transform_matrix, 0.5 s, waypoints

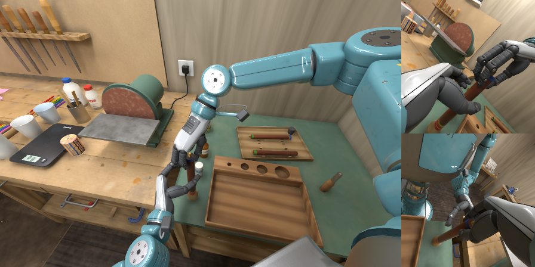R 394 -107 231, 0 1 -100, -36 93 1, 18, tips 16 30 124, 21 63 125, 4 63 125. L 395 -100 186, 35 -93 -9, -94 -35 0, 51, tips 15 -14 124, 21 -80 126, 4 -79 125. Base. Head -22 44. Camera 133 -31 600, 67 -27 -69, -38 -93 0
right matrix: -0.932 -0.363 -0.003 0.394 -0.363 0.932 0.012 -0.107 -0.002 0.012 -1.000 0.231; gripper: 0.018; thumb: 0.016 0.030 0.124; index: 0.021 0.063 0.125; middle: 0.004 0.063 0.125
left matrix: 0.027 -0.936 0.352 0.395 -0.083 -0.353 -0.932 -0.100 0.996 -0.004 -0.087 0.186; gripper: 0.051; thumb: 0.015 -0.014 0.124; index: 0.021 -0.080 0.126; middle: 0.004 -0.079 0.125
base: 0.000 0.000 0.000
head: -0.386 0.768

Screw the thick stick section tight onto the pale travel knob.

right matrix: -0.932 -0.362 -0.005 0.394 -0.362 0.932 0.018 -0.109 -0.002 0.019 -1.000 0.230; gripper: 0.002; thumb: 0.017 0.048 0.118; index: 0.020 0.053 0.122; middle: 0.004 0.056 0.123
left matrix: 0.026 -0.939 0.344 0.396 -0.084 -0.345 -0.935 -0.100 0.996 -0.004 -0.088 0.185; gripper: 0.044; thumb: 0.015 -0.019 0.124; index: 0.021 -0.075 0.126; middle: 0.004 -0.074 0.125
